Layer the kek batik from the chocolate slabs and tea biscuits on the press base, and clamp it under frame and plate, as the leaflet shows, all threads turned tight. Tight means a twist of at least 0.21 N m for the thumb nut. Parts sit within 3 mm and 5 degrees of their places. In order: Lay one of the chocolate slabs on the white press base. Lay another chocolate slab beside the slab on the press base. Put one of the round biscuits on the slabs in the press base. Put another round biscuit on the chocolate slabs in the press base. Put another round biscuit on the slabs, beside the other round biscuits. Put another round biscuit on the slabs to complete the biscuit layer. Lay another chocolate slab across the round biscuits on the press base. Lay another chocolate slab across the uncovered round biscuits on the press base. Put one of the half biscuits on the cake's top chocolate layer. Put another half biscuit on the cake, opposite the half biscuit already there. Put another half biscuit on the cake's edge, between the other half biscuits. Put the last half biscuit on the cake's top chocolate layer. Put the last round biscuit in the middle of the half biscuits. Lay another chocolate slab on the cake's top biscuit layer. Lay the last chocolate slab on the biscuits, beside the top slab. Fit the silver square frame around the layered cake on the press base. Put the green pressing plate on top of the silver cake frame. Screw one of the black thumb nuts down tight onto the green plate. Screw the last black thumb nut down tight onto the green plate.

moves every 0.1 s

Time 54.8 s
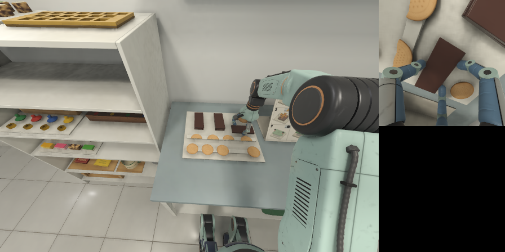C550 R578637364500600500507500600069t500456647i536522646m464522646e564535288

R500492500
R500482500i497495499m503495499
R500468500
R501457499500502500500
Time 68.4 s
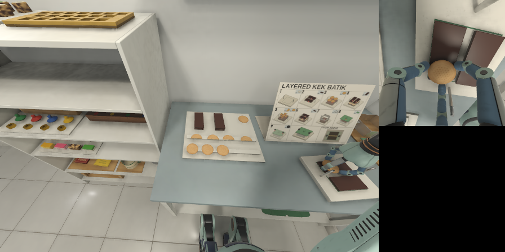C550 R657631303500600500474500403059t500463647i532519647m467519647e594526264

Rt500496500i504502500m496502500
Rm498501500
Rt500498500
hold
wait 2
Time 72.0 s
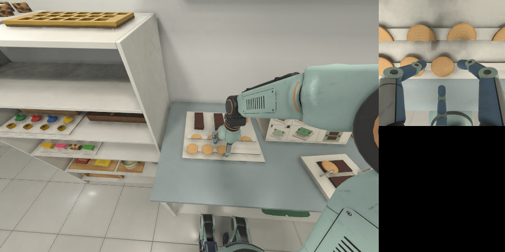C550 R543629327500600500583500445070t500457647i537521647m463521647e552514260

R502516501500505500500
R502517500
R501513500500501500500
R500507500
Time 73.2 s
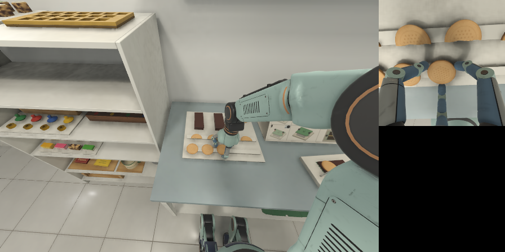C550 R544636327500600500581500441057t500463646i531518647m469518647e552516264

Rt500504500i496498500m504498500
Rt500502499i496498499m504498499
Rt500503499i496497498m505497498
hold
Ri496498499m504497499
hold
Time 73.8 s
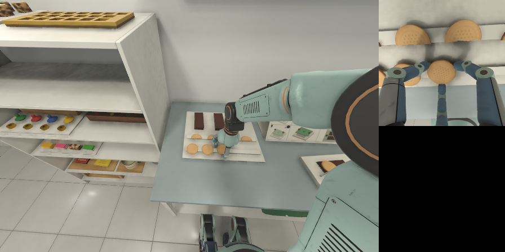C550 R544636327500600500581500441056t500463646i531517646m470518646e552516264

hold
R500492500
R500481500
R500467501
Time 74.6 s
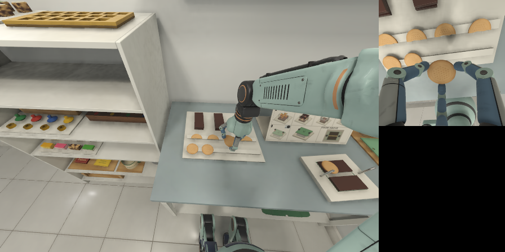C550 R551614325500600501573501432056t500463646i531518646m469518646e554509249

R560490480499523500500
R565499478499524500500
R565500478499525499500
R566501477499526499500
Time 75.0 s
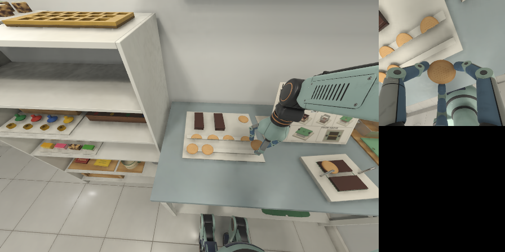C550 R577611316499600500545501411056t500463646i531518646m469518646e556508243

R565501478499526499500
R565501478499527499500
R566501477499528499500
R566502477500527498500
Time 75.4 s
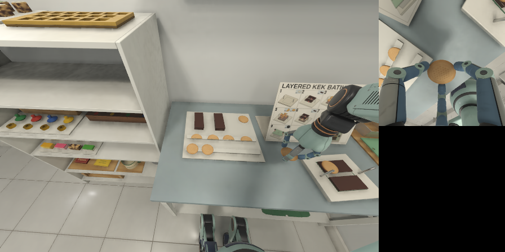C550 R601611307498600500512500401056t500463646i531518646m469518646e560509245

R566502477499526498500
R566501477499526499500
R565501478499525499500
R565502478499524499500
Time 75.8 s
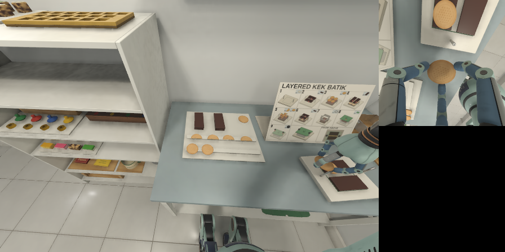C550 R633611297499600500469500405056t500463646i531518646m469518646e570512251

R563506478500523499500
R555519481500520498500
R542532485499517499500
R524536491499510499500
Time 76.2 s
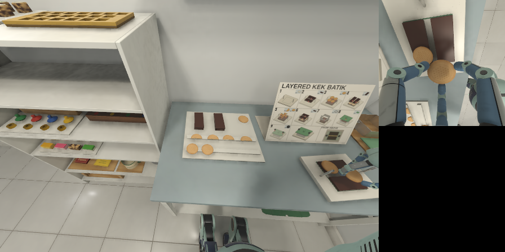C550 R655618289499600500442500418056t500463646i531518646m469518646e586518255

R510532496
R501520499
hold
R500501500
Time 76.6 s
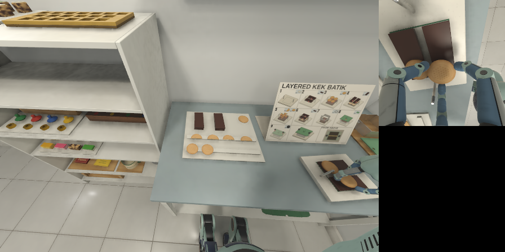C550 R658626288500600500440500420056t500463646i531518646m469518646e590521257

hold
hold
Ri497497499m504498499
hold
hold
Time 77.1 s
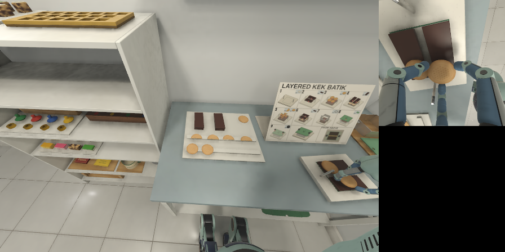C550 R658627288500600500440500420056t500463646i531517646m469518646e590521257

R501507500
R501513499
R501513499
R500510500
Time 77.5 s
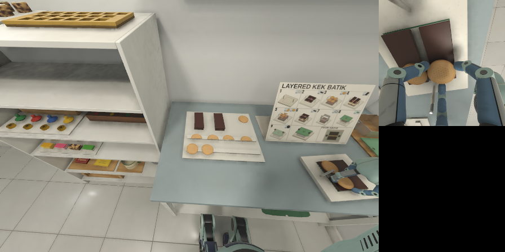C550 R658631287500600500440500420056t500463646i531517646m469518646e592522258

hold
R500502500
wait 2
Rt500503499i497499499m503498499
Rt500501500i499500500m501499500
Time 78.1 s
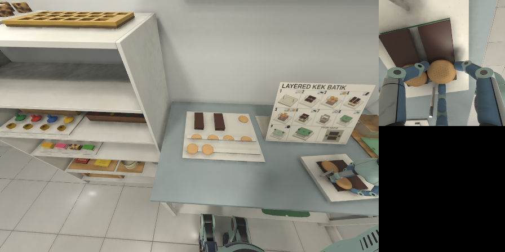C550 R658632287500600500440500420056t500463646i531518646m469518646e593522258

Rt500499500i501500500m499501500
Rt500497500i503501500m497502500
Rt500495500i504502500m496502500
Ri504502500m496502500
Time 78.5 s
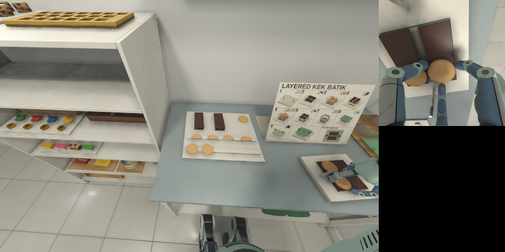C550 R658632287500600500440500420064t500459647i534519646m466520647e593522258

Rt500498500i503502500
Rm498501500
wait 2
R500481500t500499500i501501500m498501500
R497462501
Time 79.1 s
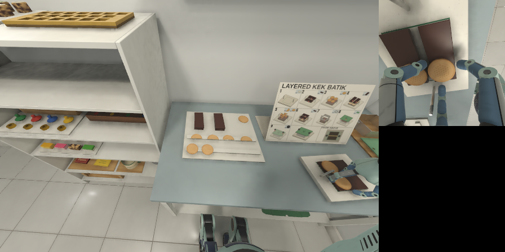C550 R658631287500600500440500420068t500458647i536520646m464521647e591521257

R485453505500496500500t500499500
R471456509500491500500
R455471514500486500500
R443488518500483501500
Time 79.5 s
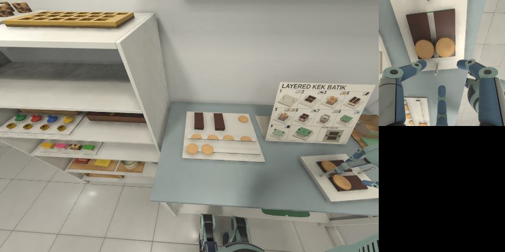C550 R646612291501600500450501413070t500457647i537521646m463522646e577514252

R438497519500481501500
R437500519500479501500
R437500519500478501500
R437500520500477501500
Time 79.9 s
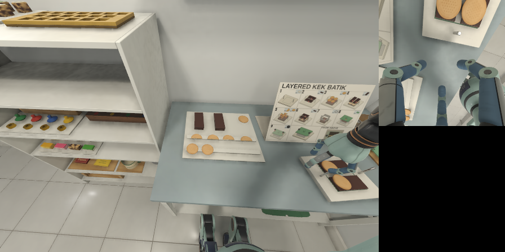C550 R619611299501600500478500402070t500457647i537521646m463522646e563509247

R437500520500477501500
R437501519500476501500
R436501519500476501500
R437501519500476502500
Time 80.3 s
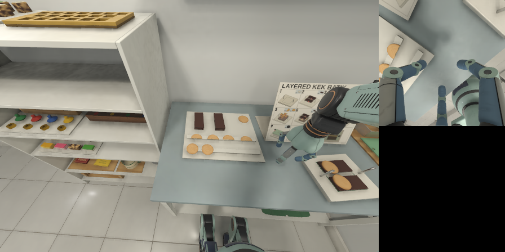C550 R593611307501600500513499401070t500457647i537521646m463522646e556507241

R436500520500476502500
R436501520500476501500
R436501519500476501500
R436501519500477502500
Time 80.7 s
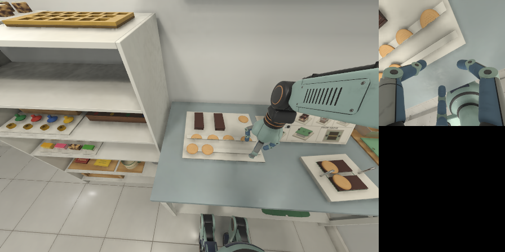C550 R569611315502600499544499410070t500457647i537521646m463522646e555507241

R437501519500478502500
R436501520501478502500
R437504520501480502500
R439509519500481501500
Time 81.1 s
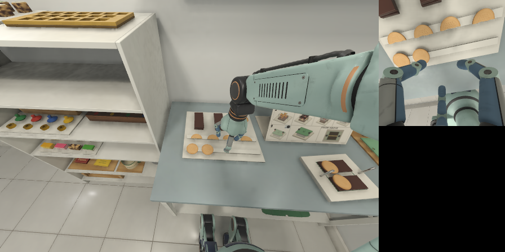C550 R539612324501600500573499431070t500457647i537521646m463522646e553509249

R452525514500485501500
R468540509500489501500
R485541505500494502500
R495532502
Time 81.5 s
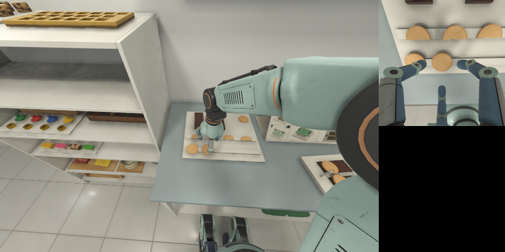C550 R524625328501600499583499445070t500457647i537521646m463522646e548514261

R499518500501500501500
R500506500
hold
hold
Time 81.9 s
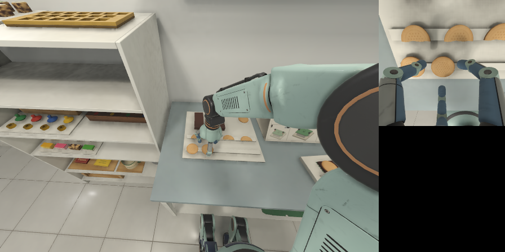C550 R524629329500600500583500445070t500457647i537521646m463522646e547516263

hold
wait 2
R502508499500502500500
R503516499500505500500
R502517500
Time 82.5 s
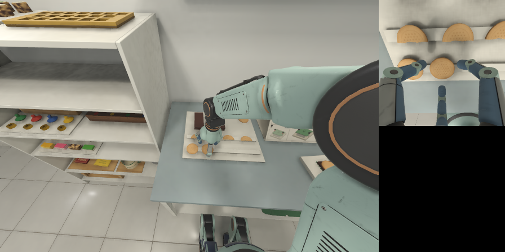C550 R525633328500600500581500442070t500457647i537521646m463522646e547516265

R501514500
R500508500
hold
hold
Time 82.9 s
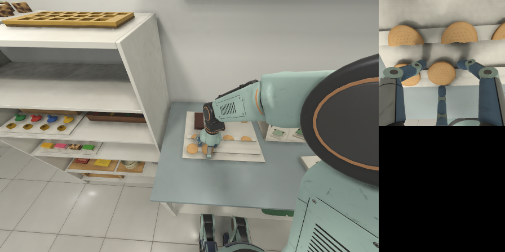C550 R525637328500600500581500441070t500457647i537521646m463522646e546518267

hold
Rt500511500i491495500m509494500
Rt500503500i496498500m504498500
Rt500503500i497499500m503498500
Rt500504500i496498500m504498500
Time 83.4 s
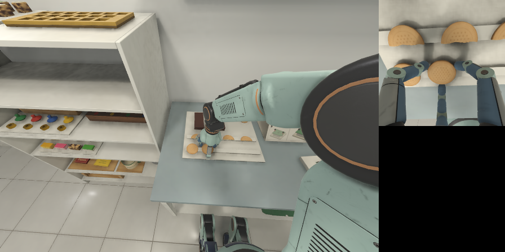C550 R525637328500600500581500441060t500462647i532519646m467519647e546518267

hold
Rt500501500i499500500m501499500
Rt500503499i496497499m505497499
hold
Rt500505499i495497499m506496499
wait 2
R500492500m505497498
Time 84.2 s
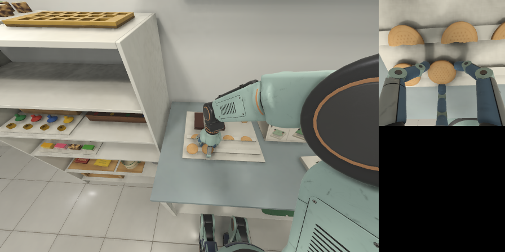C550 R525637328500600500581500441056t500464647i531518647m469518647e546518267

R500481500
R500467500
R503456500
R518452497500502500500
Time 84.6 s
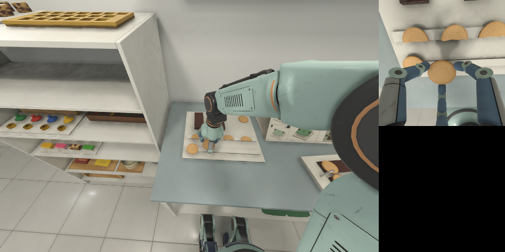C550 R525626328500600500581500441055t500464647i531518647m469518646e548514260

R536457495500505500500
R552474493499506500500
R562490491499506500500
R566499490499506499500
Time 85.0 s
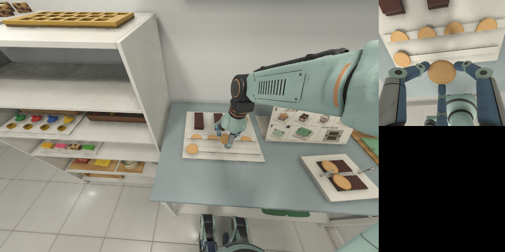C550 R546611325499600500576501435055t500464647i531518647m469518646e554509249

R567500490500507499500
R567501490500507499500
R568501490500507499500
R567501490500507499500
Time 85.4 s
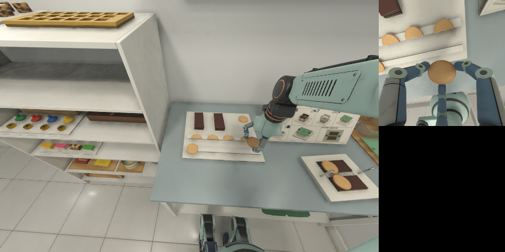C550 R574611321499600500569501427055t500464647i531518647m469518646e557509246

R568501489500507498500
R568501489499507498500
R567501490499508499500
R568502490500508499500
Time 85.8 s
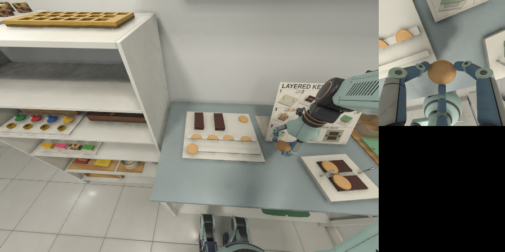C550 R599611316499600500562501421055t500464647i531518647m469518646e562510251

R568502490500507498500
R568502489500507498500
R568502489500507499500
R568502490500507499500
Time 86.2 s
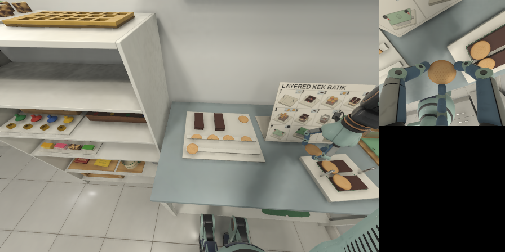C550 R632611311499600501551501414055t500464647i531518647m469518646e574515257

R568502490499507499500
R567502489499506499500
R565505489500506499500
R556519491500505499500
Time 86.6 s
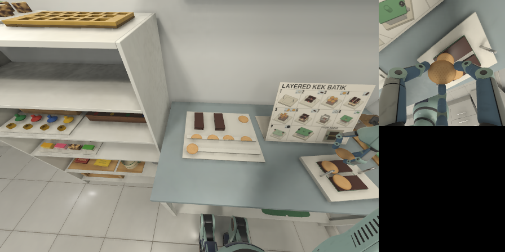C550 R657611307499600500544500410055t500464647i531518647m469518646e592524262

R544533493500504498500
R525536496500503498500
R509531499
R501519500
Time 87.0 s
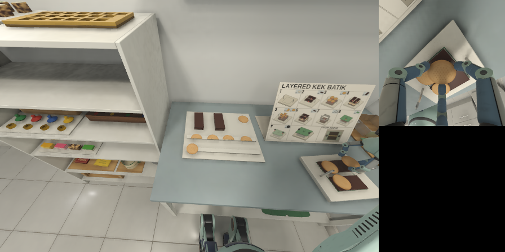C550 R672625305500600500539500408055t500464647i531518647m469518646e602532265

Ri494498499m504496499
hold
hold
hold
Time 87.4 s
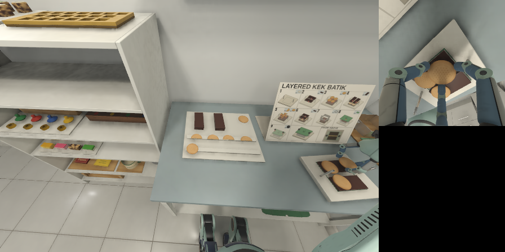C550 R672626305500600500539500408055t500464647i530518647m468518647e603533265

hold
hold
R500507499
R501512499i496496499m506498499
R501512499
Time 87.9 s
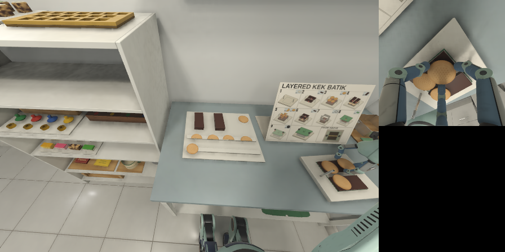C550 R673628305500600500539500408055t500464647i530518647m468518647e603533265

R500509500
R500505500
R500502500
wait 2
Rt500502499i497499499m502498499
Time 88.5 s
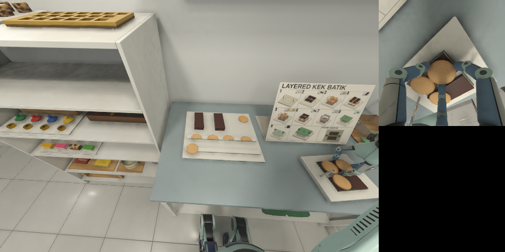C550 R673632304500600500539500408055t500464647i531518647m469518647e604534266

Rt500501500i499500500m499500500
Rt500498500i502501500m498501500
Rt500496500i504502500m497502500
Rt500495500i504502500m497502500
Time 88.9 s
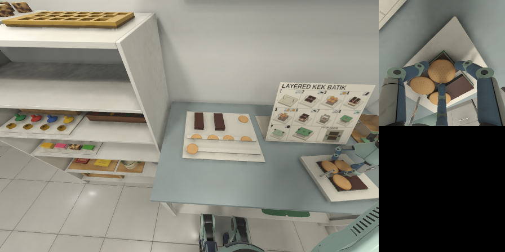C550 R673632304500600500539500408062t500461647i533519647m466520647e604534266

hold
hold
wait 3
R500481500t500498500i503501500m498501500
R498462501500499500500
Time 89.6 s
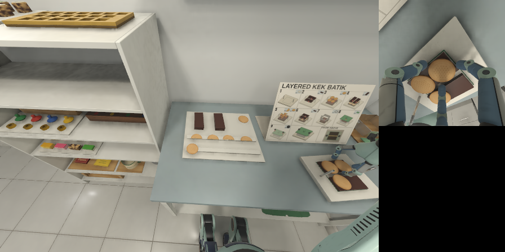C550 R673629304500600500539500408067t500458647i536520647m464521646e603533265

R485452502500496500500i502501500m498501500
R469456504500492501500
R452472507500489501500
R441489510500486500500
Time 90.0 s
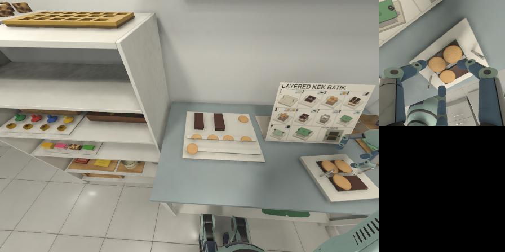C550 R660612306500600500548500412070t500457647i537521647m463522646e591523262

R436497510499484500500
R434499510499483501500
R435500510500482501500
R435500510500482501500
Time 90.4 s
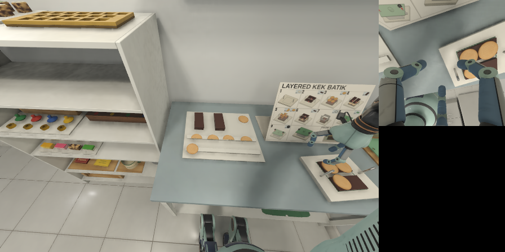C550 R636611310501600500566499425070t500457647i537521647m463522646e574515257

R435500509500481501500
R434500510500481501500
R435500510500481501500
R435500510500480501500
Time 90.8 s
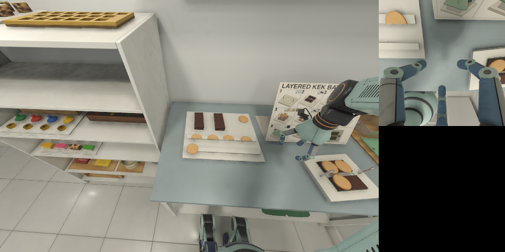C550 R605611315501600500586499449070t500457647i537521647m463522646e562510250

R434500510500480502500
R434500510500480502500
R435500511500480501500
R435500510500480501500
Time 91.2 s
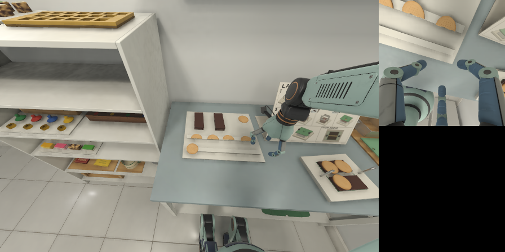C550 R577611319501600500597499477070t500457647i537521647m463522646e556508245

R434500510500480501500
R434500510500481502500
R434500511500481502500
R434500511500481501500
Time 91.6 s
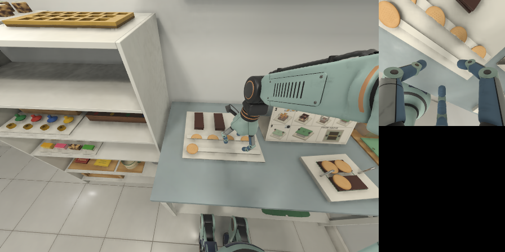C550 R552611322501600500600499503070t500457647i537521647m463522646e554509247

R434501510500482501500
R433501510500483502500
R434504510500484502500
R437509509500485501500
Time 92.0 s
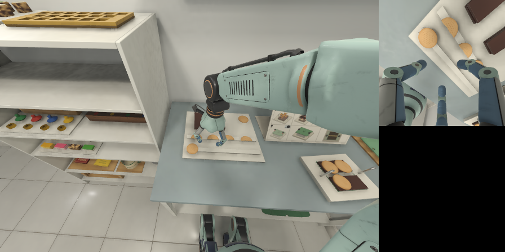C550 R524611327501600500596499529070t500457647i537521647m463522646e549512255

R451525507500487501500
R467540505500491501500
R484541504500495501500
R495533502
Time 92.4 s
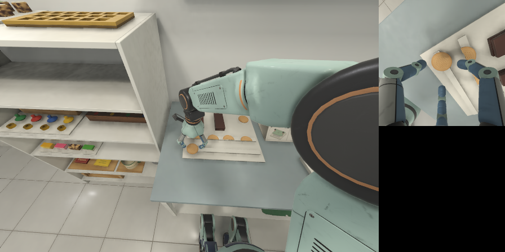C550 R505625329501600500589499545070t500457647i537521647m463522646e541517265

R500518500
R500506500
hold
hold
hold
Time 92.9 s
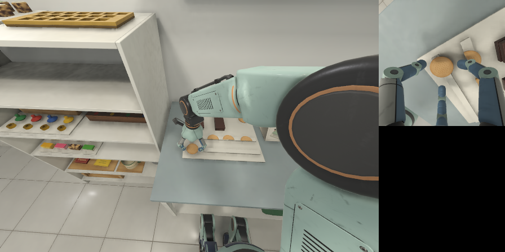C550 R505629329500600500589500545070t500457647i537521647m463522646e540519267

hold
hold
R500508499500498500500
R501516498500496500500
R501517498500496500500
